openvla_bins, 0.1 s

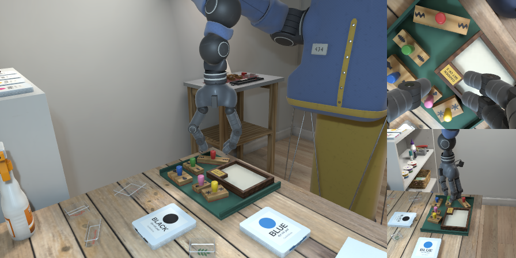R 68 45 818, 6 94 34, 99 0 -17, 42, tips 0 -39 177, 15 25 178, -15 25 178. Camera 441, -5 -94 -34

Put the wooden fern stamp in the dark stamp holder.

113 131 139 128 119 125 47 128 131 128 128 126 128 128 126 128
